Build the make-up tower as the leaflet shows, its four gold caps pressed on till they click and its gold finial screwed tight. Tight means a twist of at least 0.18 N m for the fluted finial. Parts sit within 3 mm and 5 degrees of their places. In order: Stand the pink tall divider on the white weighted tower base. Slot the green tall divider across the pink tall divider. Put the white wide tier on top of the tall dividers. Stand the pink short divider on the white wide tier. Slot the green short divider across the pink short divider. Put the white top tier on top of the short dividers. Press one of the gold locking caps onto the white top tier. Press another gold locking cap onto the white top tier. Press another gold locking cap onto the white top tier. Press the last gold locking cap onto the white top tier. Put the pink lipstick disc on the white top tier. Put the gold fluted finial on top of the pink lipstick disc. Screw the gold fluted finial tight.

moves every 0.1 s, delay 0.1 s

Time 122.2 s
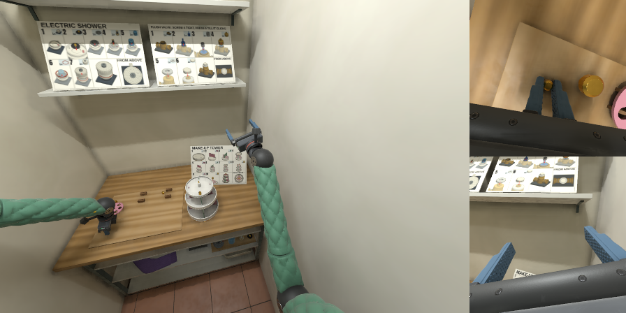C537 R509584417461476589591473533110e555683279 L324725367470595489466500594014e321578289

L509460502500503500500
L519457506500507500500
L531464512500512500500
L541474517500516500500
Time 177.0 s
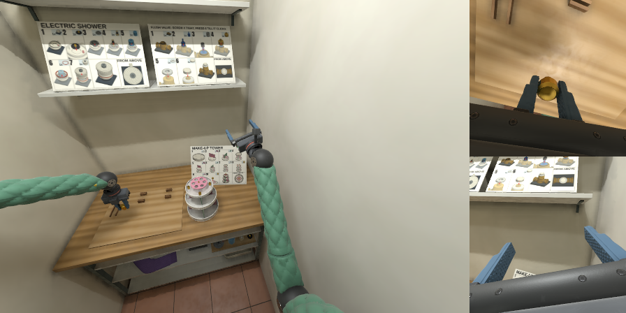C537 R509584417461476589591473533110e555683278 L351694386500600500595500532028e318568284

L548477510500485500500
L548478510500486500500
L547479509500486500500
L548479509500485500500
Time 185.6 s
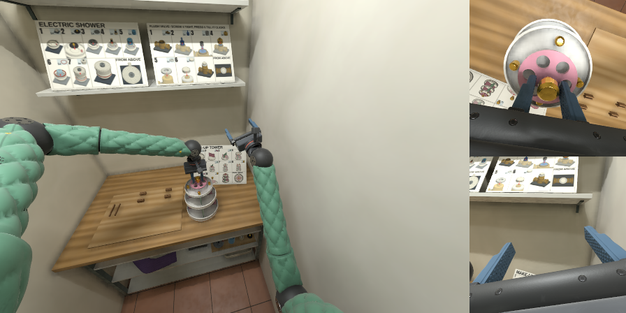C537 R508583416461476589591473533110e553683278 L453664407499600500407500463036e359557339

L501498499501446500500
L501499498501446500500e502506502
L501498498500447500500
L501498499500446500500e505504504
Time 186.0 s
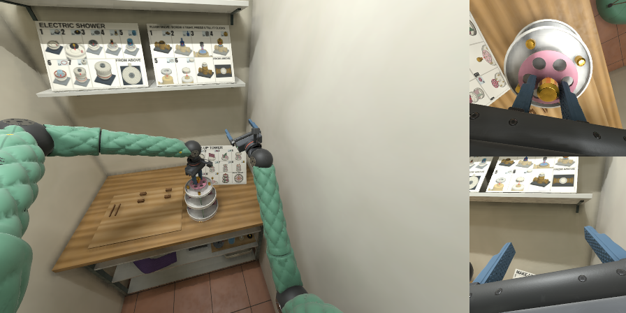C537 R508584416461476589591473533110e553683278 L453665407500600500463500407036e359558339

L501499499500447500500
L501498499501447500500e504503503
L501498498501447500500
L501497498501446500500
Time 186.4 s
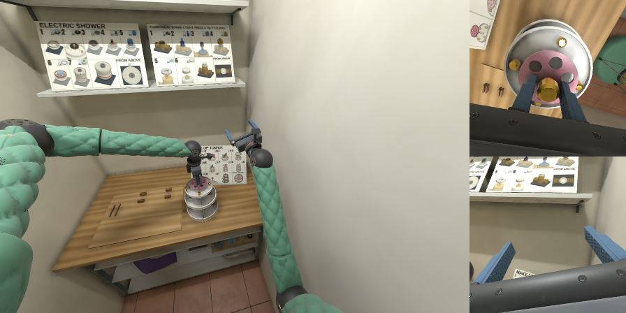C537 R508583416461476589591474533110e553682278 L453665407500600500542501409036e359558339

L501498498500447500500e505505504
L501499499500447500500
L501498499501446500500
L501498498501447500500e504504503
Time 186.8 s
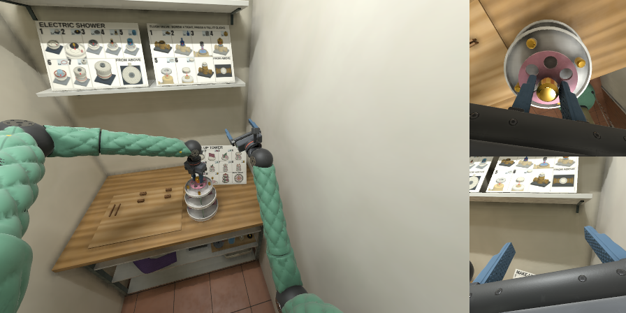C537 R508583416461476589591474533110e553683278 L453664407500600500597500477036e358559338

L501498499500447500500
L501498499500447500500
L500499499500447500500e503505503
L501498499501446500500
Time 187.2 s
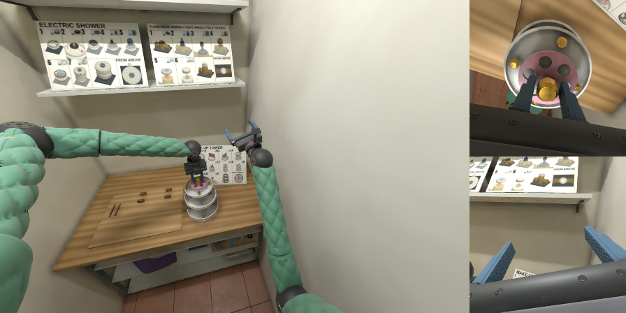C537 R508583416461476589591474533110e553683278 L453665407500600500589500545036e358559338

L501498499501445500500
L501499498500446500503e503504503
L501498498500447500500
L501498499500459500497
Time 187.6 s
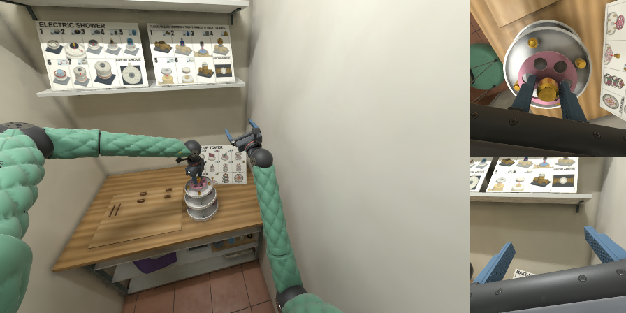C537 R508583416461476589591473533110e553682278 L453664407500600500529500596040e358560338

L501498499500480500500
hold
hold
L501499498500501500466
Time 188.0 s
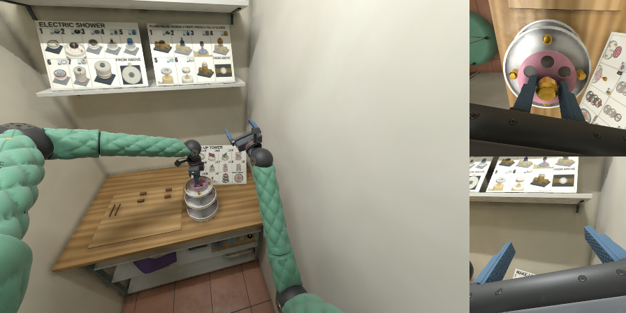C537 R508583416461476589591473533110e553683278 L453664407500600500501500600034e358560338

hold
hold
hold
L501499499500512500500
L501499499500533500500e506501505
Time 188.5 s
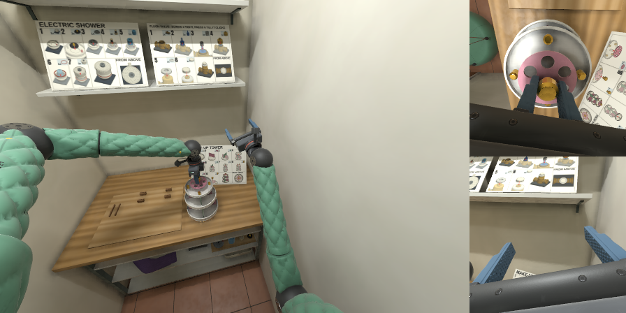C537 R508583416461476589591474533110e553683278 L453664407500600500501500600028e358560338

L501499499500549500500
L501499499500553501500
L501499498500553501500e505501505
L501499498500554500500
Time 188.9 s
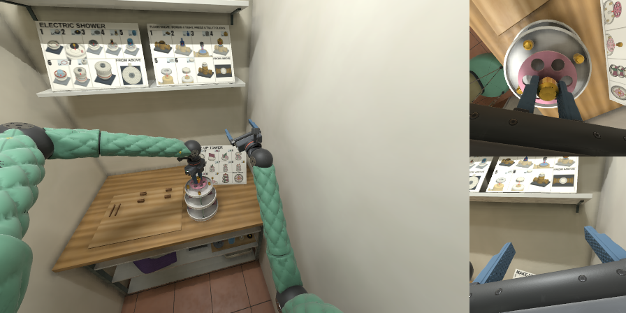C537 R508583416461476589591474533110e553683278 L453664407500600501560500580028e358560338

L501499499500554500500
L501499499500554501500e505502505
L501499499500554501500
L501499499500553501500e505501505
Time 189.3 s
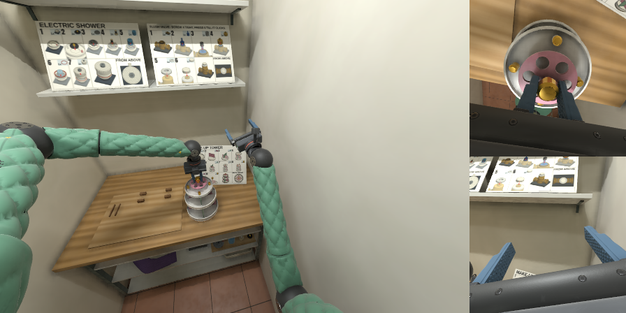C537 R508583416461476589591473533110e553683278 L453665407500600501600500502028e358559338

L501499499500553501500
Re501498504 L501499499500554501500e507500505
L500500499500554501500
L500500499500554501500
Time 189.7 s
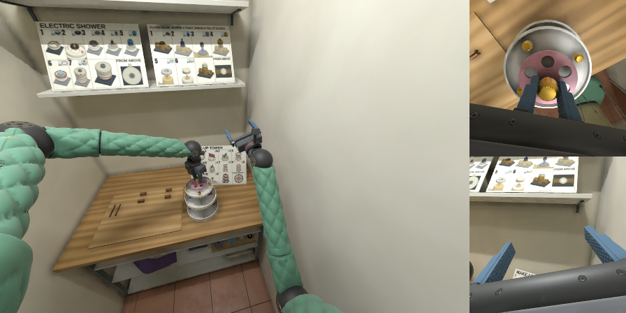C537 R508584416461476589591474533110e554683278 L453665407500600500578500437028e358559339

Re500499505 L501500498500554501500e506501505
L501500498500554501500
L501500499500555501500
L501500499500553501500e505501504
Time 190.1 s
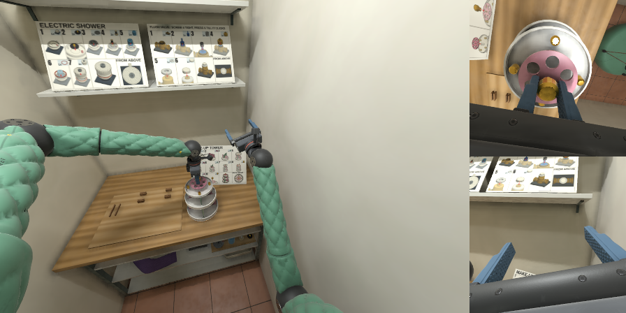C537 R508584416461476589591473533110e553683278 L453665407500600500507500400028e359558339

L501500498500553500500
L501500498500554500500e505501504
L501500498500553501500
L501500499500555501500
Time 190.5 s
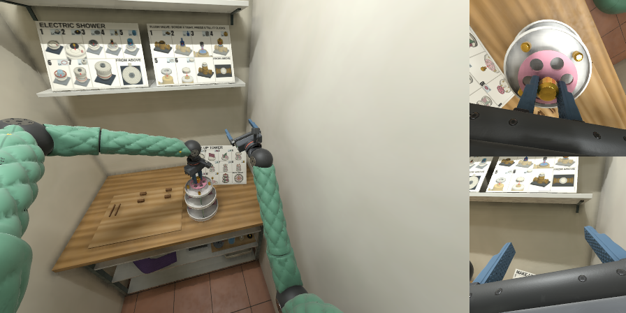C537 R508583416461476589591474533110e553683278 L453665407500600500434500425028e359557339

L501500499500553500500e505503504
L501500498500553500500
L501500498500554500500e505502504
L501500499500554500500
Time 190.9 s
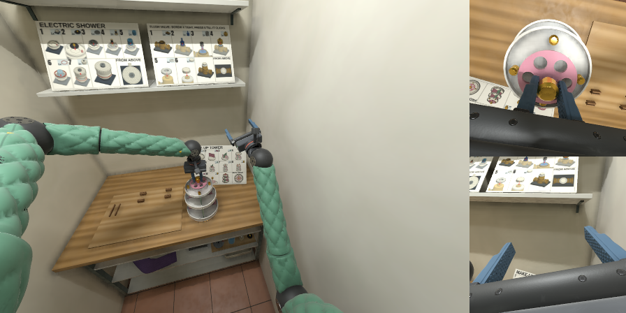C537 R508583416461476589591473533110e553683278 L453664407500600500400500506028e359556339

L501500499500543501500
L501500499500521500500
hold
hold
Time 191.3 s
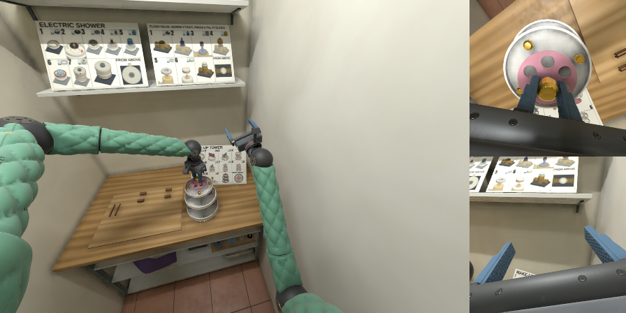C537 R508583416461476589591474533110e553683278 L453664407500600500415500552028e359556339

hold
L501500498500499500515
L501500498500499500508
hold
hold
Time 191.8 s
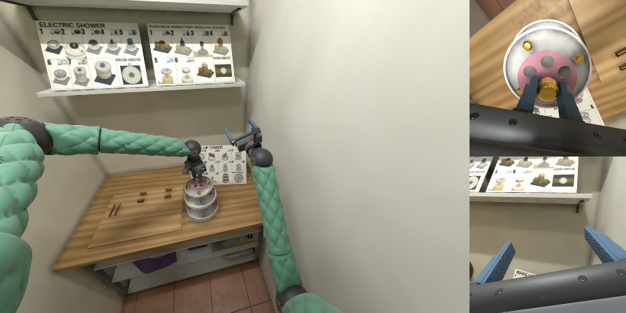C537 R508583416461476589591474533110e553683278 L453665407500600500415500553038e359556339

hold
hold
L501498499501488500500e505501504
L501498499501467500500
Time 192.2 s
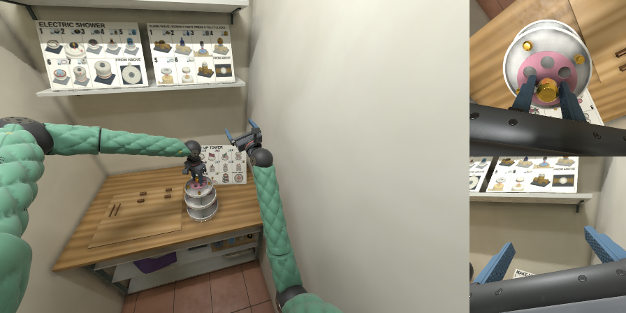C537 R508583416461476589591473533110e553683278 L453665407500600500414500551036e359556339

L502498499500452500500
L501498499500447500500e505504504
L501498499500447500500
L501498498500446500500
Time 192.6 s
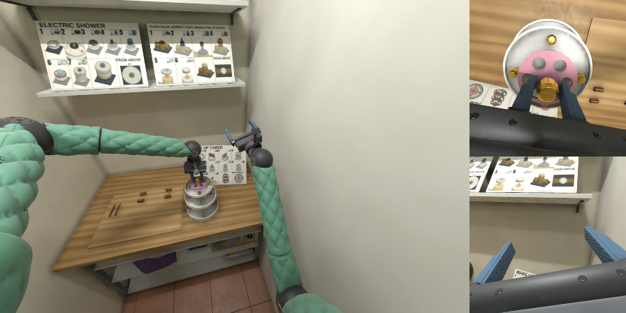C537 R508583416461476589591473533110e553683278 L453665407500600500402500482036e359557339

L501498498500447500500e505505504
L501498498500447500500
L501498499501447500500
L501499499501447500500e505503504
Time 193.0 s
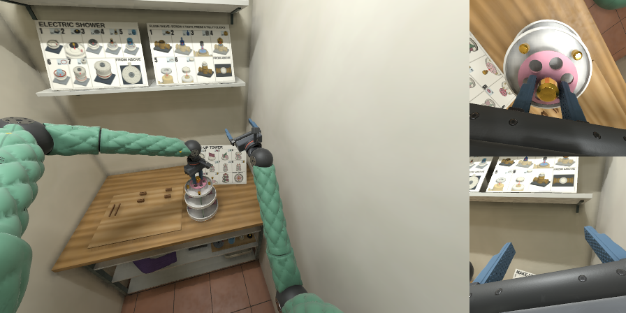C537 R508583416461476589591473533110e553682278 L453664407500600500445500416036e359557339

L501499498500447500500
L501498499500447500500
L501498499500447500500
L501498498500446500500e505504504
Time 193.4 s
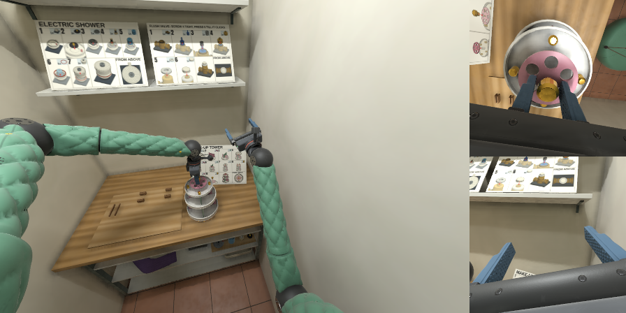C537 R508583416461476589591474533110e553682278 L453664407500600500521500402036e359557339

L501498498501446500500
L501498499501447500500
L501499498500446500500e503507503
L501498499500447500500
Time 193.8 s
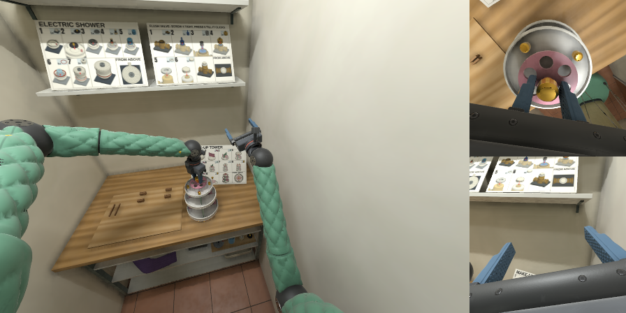C537 R508583416461476589591474533110e553683278 L453664407500600500585500448036e358558338

L501498499500447500500e504504504
L500499498500445500500
L501498499501445500500e504504504
L501498499501447500500
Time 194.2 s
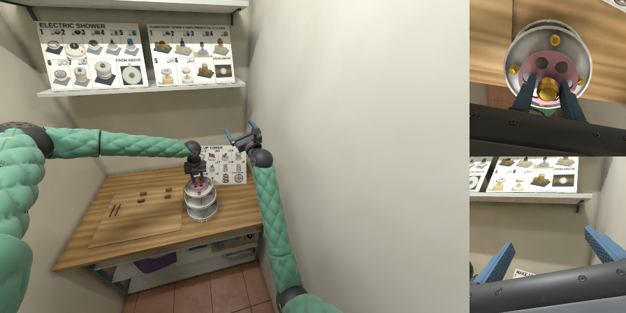C537 R508584416461476589591473533110e553683278 L453665407500600500594500535036e358560338

L501497499500446500500
L501498498500447500500e505503505
L501499498500446500503
L501498499500446500500
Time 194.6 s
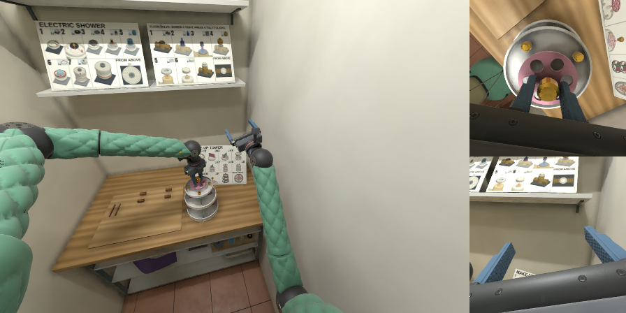C537 R508583416461476589591473533110e553683278 L453665407500600500539500592036e358560338

L501498499500459500500
L501498499500481500494
L501499498500495500500
hold
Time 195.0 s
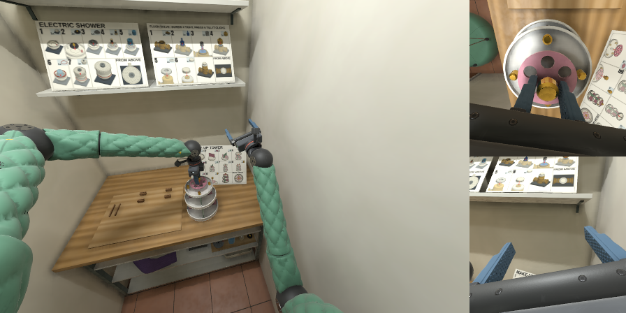C537 R508583416461476589591473533110e553683278 L453665407500600500502500600034e357561338

L501498499500500501466
hold
hold
hold
L501498498500512500500
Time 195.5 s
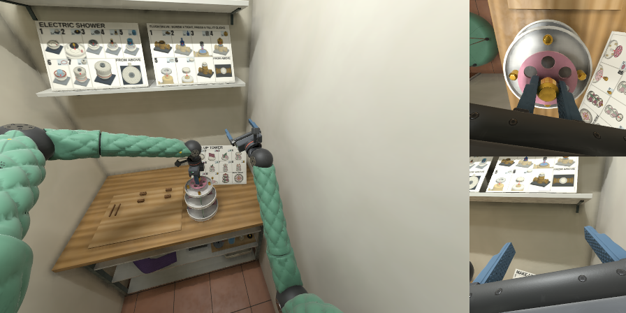C537 R508583416461476589591474533110e553683278 L453665407500600500502500600029e358561338

L501498498500534500500e506500505
L501498498500549500500
L501498499500554501500
L501498499500553500500e506502505
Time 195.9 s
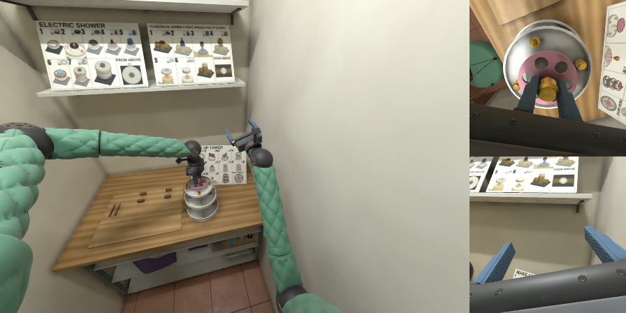C537 R508583416461476589591473533110e553683278 L453665407500600500544500590029e358560338

L501498499500553500500
L501498499500554500500e506501506
L501498498500554500500
L501498498500553500500e504502504
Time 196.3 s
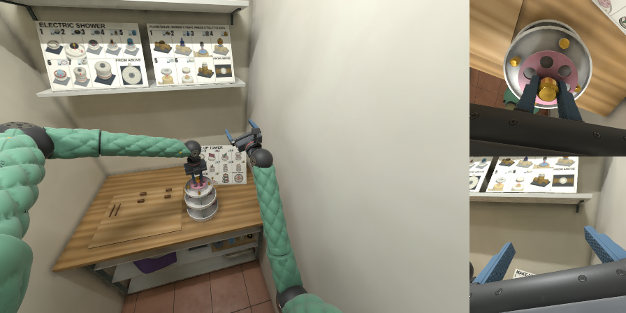C537 R508584416461476589591473533110e553683278 L453665407500600500595500530029e358559338

L501498499500554500500
L501498499500553501500e506499504
L501498498500554500500
L501499498500553500500
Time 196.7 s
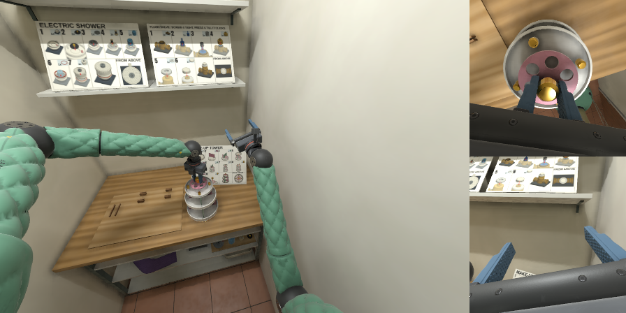C537 R508584416461476589591473533110e554683277 L453665407500600500588500452029e359559339

Re500499505 L501499499500553500500e506502504
L501499499500554501500
L501499499500554501500
Re500499505 L501499499500554500500e505502504
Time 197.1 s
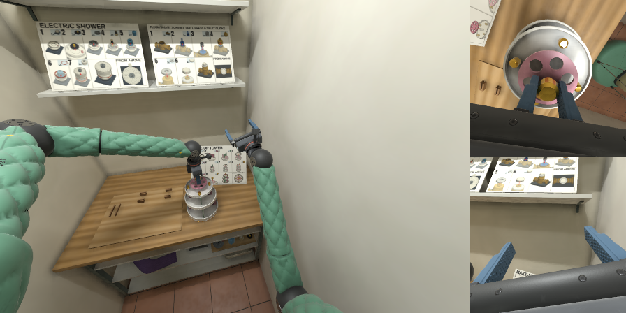C537 R508584416461476589591473533110e554683278 L453665407500600500527500404029e359558339

L501499499500553500500
L501499498500554501500
L501499498500554501500e505501504
L501499498500554500500
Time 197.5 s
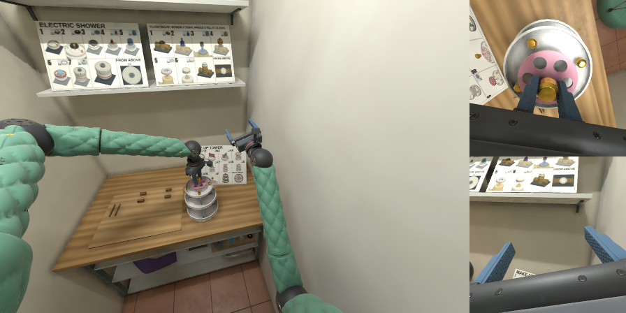C537 R508583416461476589591474533110e553683278 L453665407500600500449500414029e359558339

L501499499500553500500
L501499499500553501500e505501504
L501499499500554501500
L501499499500554501500e506502505
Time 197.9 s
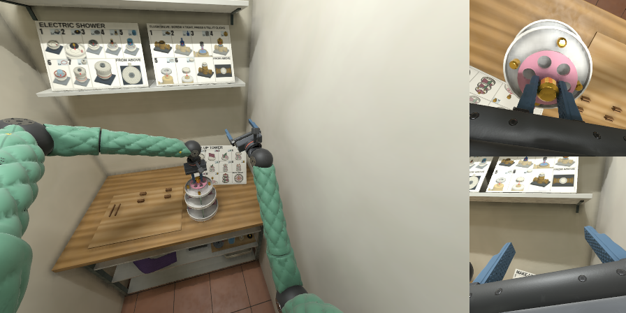C537 R508583416461476589591473533110e553683278 L453665407500600500403500477029e359557339

L501499499500554500500
L501499499500542501500
L501499498500520501500
hold
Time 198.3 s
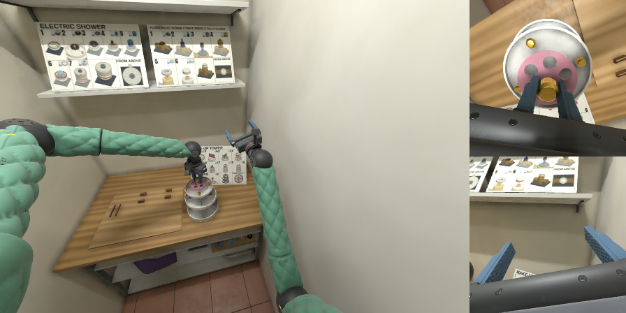C537 R508584416461476589591473533110e554683277 L453666407500600500414500551029e359558339

hold
L501499498500500500514
Re500499505 L501499498500500500508e506500505
Le508500506
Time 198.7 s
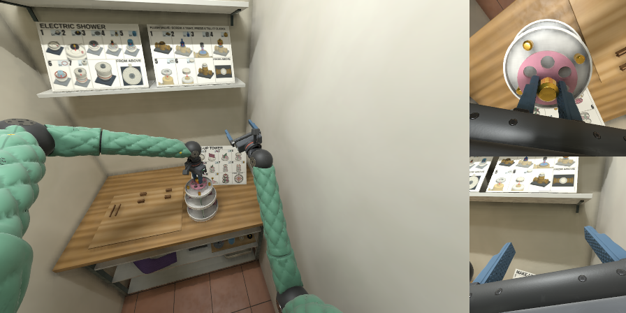C537 R508584416461476589591474533110e554683277 L453666407500600500415500553031e359558339

Re500499506
L501497499500496501500
L500497499500477501500
L500500498500458500500
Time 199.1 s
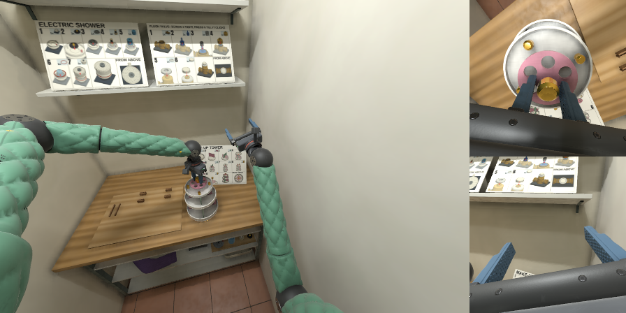C537 R508583416461476589591474533110e553683278 L453665407500600500414500551037e360555339

L501498499501448500500
L501498499501447500500
L501498499501447500500e505505504
L501498499500447500500
